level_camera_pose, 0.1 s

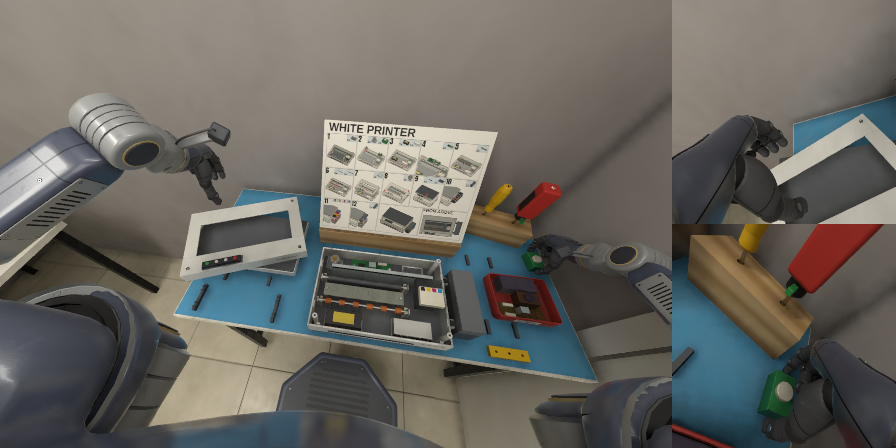R 599 604 319, -2 100 1, 20 -1 98, 40, tips 15 9 125, 15 84 125, 6 44 74, -10 40 66, -22 39 59. L -272 358 379, 4 100 4, 24 2 -97, 68, tips 15 -5 124, 21 -88 126, 3 -88 126, -12 -88 122, -27 -90 109. Base. Camera 1431, 0 80 60, 100 0 0
R650651330498600501520499598040t500500500i500500500m500500500r500500500l500500500 L432590345504600504524502403068t500500500i500500500m500500500r500500500l500500500 B500500500

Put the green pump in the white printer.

R650651330498600501520499598017t500511500i500488500r500500499l501500500 L432590345504600503524502403068l500499500
